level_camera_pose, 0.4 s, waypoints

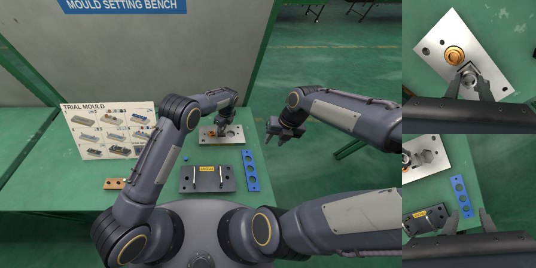R 288 500 318, 0 100 1, 98 0 -20, 41. L 115 651 502, 0 100 0, 69 0 73, 33. Base. Head 0 54. Camera 731, 0 81 58, 100 0 0
R572625329500600501598500480041 L529663375500600500569500573033 B500500500 E500500

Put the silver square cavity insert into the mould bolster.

R572625329500600500598500480041 L529663375500600500569500573000 E499499
